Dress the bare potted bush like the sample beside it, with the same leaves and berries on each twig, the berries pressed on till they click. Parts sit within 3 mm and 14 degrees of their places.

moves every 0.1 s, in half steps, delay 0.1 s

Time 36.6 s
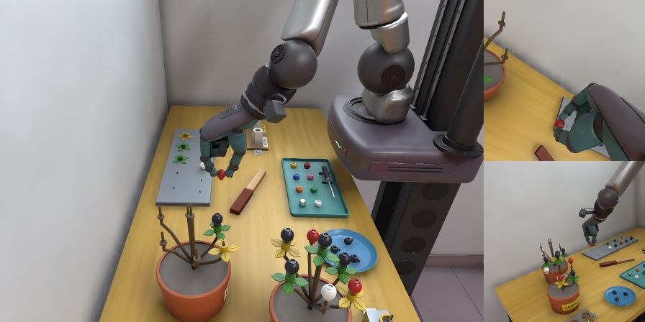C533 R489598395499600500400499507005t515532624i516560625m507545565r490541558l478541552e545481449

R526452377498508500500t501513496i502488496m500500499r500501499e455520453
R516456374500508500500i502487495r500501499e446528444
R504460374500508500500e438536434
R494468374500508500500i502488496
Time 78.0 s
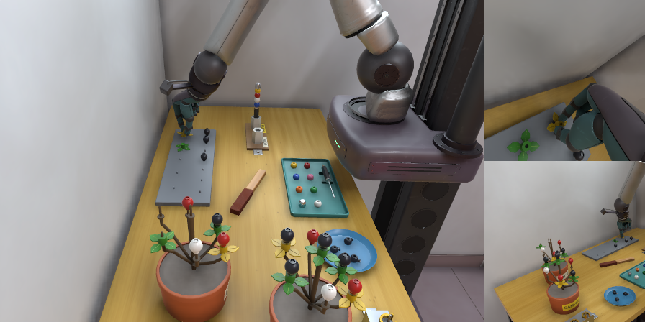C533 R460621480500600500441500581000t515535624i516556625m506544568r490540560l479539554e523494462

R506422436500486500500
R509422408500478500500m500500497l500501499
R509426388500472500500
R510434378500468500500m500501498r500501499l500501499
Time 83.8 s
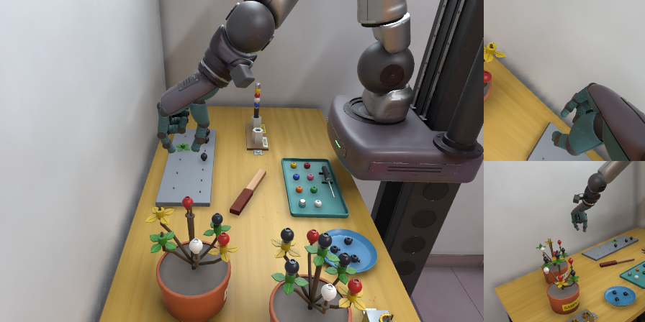C533 R471587401499600505401500483015t515526625i515568625m507543571r490540566l478539558e550480450

R512540628496500500500m499500502
R512544626496500498500m499500502e515498524
R512544622496500498500e503502522
R509540600m500500501e496502512
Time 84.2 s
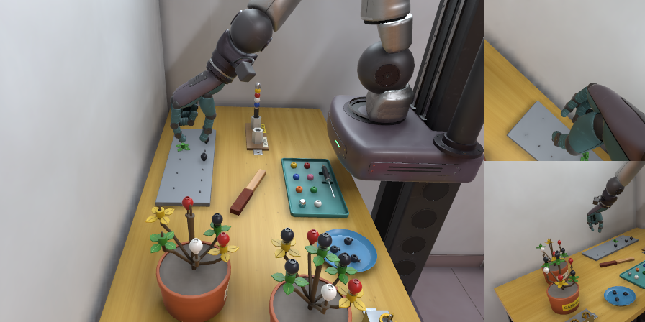C533 R473594422499600503401500483015t515526625i515568625m506543574r490540566l479539560e555478454

R508532574498500500500e492502494
R508526554498500500500e489500474
R507524548e487500460
R505524548e483502461
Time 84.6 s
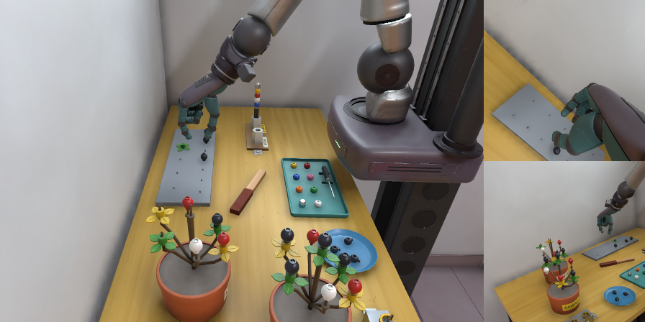C533 R474600435500600501401500483015t515526625i515568625m506543574r490540566l479539560e554479454

R504536560e467510469
R506550574498500500500e447518480
R506562566e428524484
R505562548
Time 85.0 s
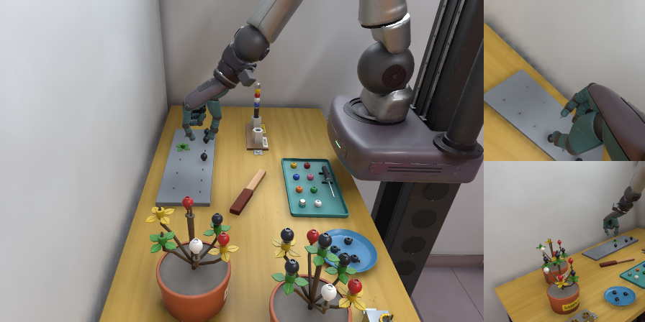C533 R475607446500600500402500483015t515526625i515568625m506543574r490540566l479539560e549480448

R503546526
hold
hold
hold
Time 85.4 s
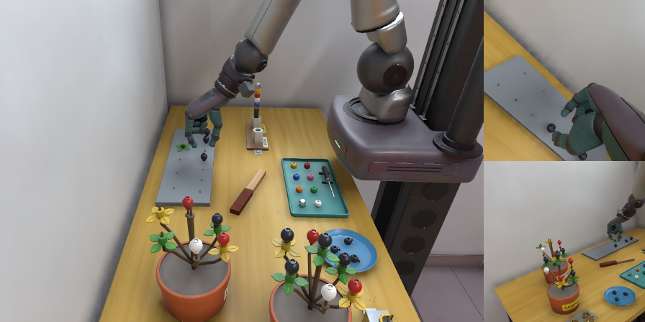C533 R475615450500600500402500483015t515526625i515568625m506543574r490540566l479539560e539484446

hold
R502520500
R502540500
R502548500
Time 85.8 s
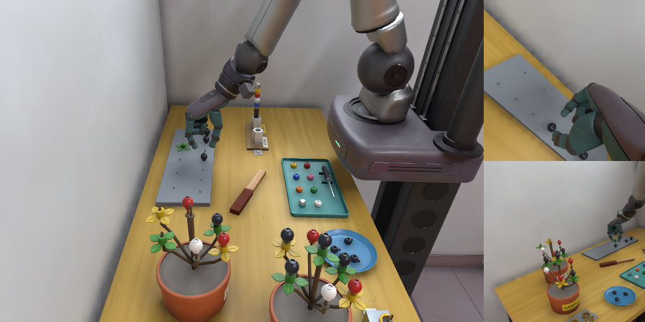C533 R475616450500600500401500483015t515526625i515568625m506543574r490540566l479539560e538484446

R500540502
R500524502
R502510502
hold
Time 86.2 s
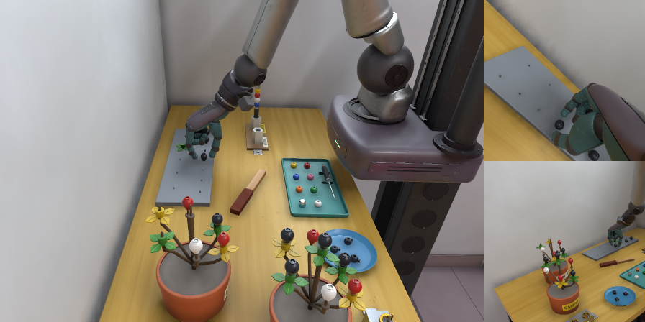C533 R475623450500600500401500483015t515526625i515568625m506543574r490540566l479539560e530489443

hold
Rt500506500i500496500
hold
Rt500506500i500495500
Rt500505500i500495500
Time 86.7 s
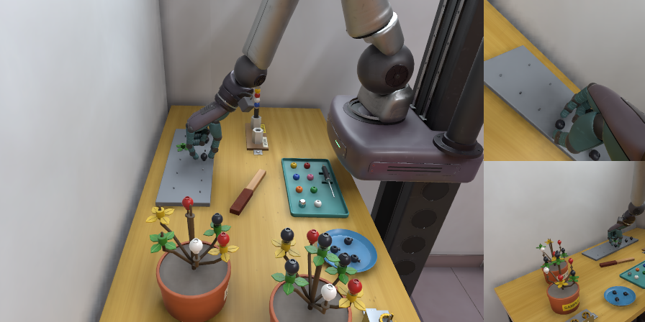C533 R475623450500600500401500483009t515530625i515566625m506543574r490540566l479539560e529489443

Rt500505500i500495500
Rt500500499i500495500
Rt500505498i500496499
Rt501511497i502491497m500500498r500500498l500500498
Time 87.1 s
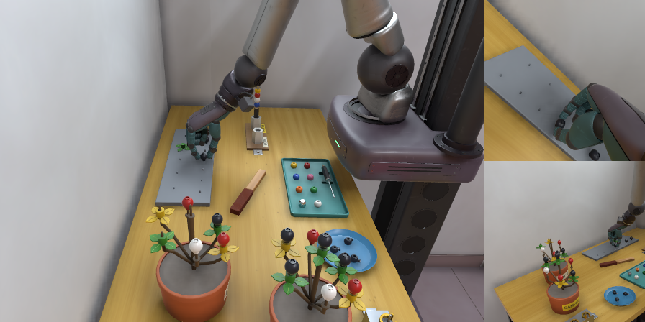C533 R475623450500600500401500483005t515533625i515562626m506543574r490540566l479539560e529489443

Rt501517495i502487495m500500497r500500497
Rm500500497l501500497
Ri502486495m500500497r500500497
R502490502m500500497r500500497l501501497
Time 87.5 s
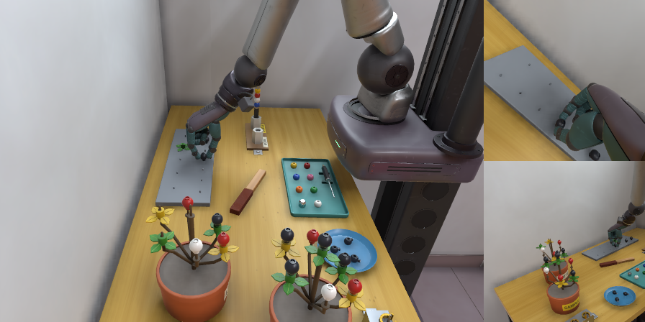C533 R475623450500600500401500483003t515534624i515561625m506543572r490540563l479539558e529489443

R502476500m500500497
R502456494m500500497r500500497l500500498
R500440484m500500497l500500498
R499426458
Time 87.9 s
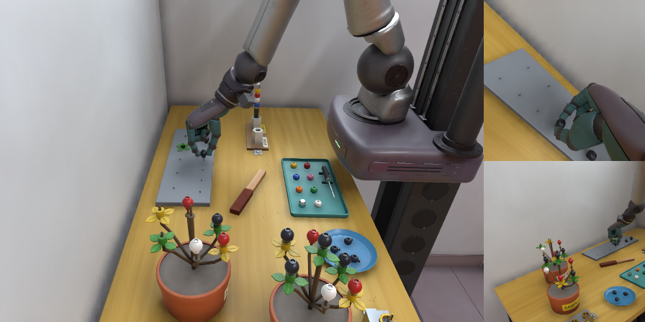C533 R475620450500600500401500483003t515534624i515561625m506544568r490540560l479540555e533487444

R498420432m500500497r500501498l500501498
R497422406
R497426392
R497434384m500501498r500501499l500501499
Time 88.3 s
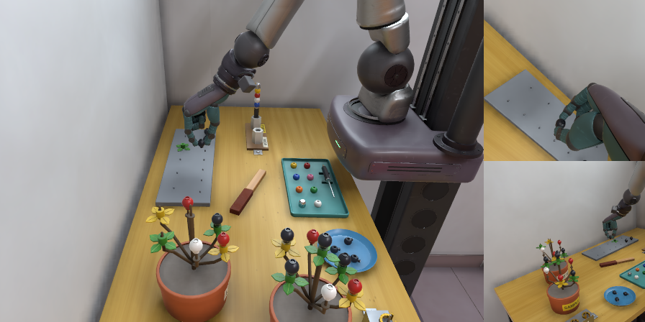C533 R475607440500600500401500483003t515534624i515561625m506544565r490541558l479541552e548480446

R497440382
R498446378
R498448376t502515495r499501499
R498450374
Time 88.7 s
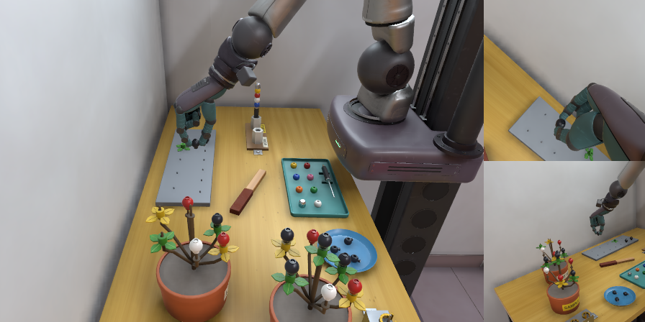C533 R474596419500600500401500483004t515534624i515561625m506545563r490542557l478542551e556478446

R496452374
R496456374
R498458374
R498460374
